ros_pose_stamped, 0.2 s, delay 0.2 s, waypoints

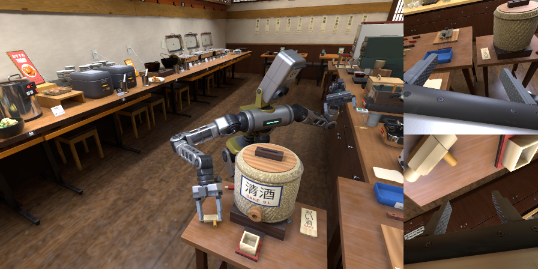R 453 -496 791, 63 -11 -77, 57 74 37, 72. L 265 277 1057, 71 -64 -30, -70 -61 -37, 110. Base. Camera 1010 -701 1446, -85 27 -45, 32 95 -3
right_pose: {position: {x: 0.4532, y: -0.4960, z: 0.7911}, orientation: {x: 0.354, y: 0.871, z: 0.074, w: 0.334}}
right_gripper: {position: 0.0723}
left_pose: {position: {x: 0.2654, y: 0.2772, z: 1.0569}, orientation: {x: 0.679, y: -0.433, z: 0.584, w: 0.100}}
left_gripper: {position: 0.1100}
base: {forward: 0.0000, left: 0.0000, turn_left: 0.000}

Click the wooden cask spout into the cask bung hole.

right_pose: {position: {x: 0.4458, y: -0.4998, z: 0.7926}, orientation: {x: 0.421, y: 0.851, z: 0.056, w: 0.309}}
right_gripper: {position: 0.0700}
left_pose: {position: {x: 0.2652, y: 0.2771, z: 1.0569}, orientation: {x: 0.679, y: -0.432, z: 0.584, w: 0.100}}
base: {forward: 0.0001, left: 0.0001, turn_left: 0.001}
